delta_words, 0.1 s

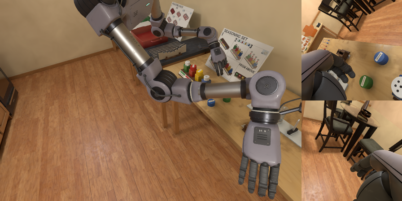R 239 485 244, 11 99 -8, -40 -3 -92, 96, tips 15 -12 123, 26 105 124, 5 106 125, -16 106 122, -40 102 103. L 340 650 992, 26 97 -3, 3 3 100, 66, tips 15 -6 124, 24 -87 125, 5 -87 125, -11 -40 66, -27 -38 59. Base. Camera 809, -8 64 76, 99 13 0

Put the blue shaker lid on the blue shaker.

R right 0 tipaway 0 L right 34 down 2 near 46 tipnear 1 ccw 8 tipleft 8 open 1t500500500i500500500m500499500r500500500l500500500 B500500500
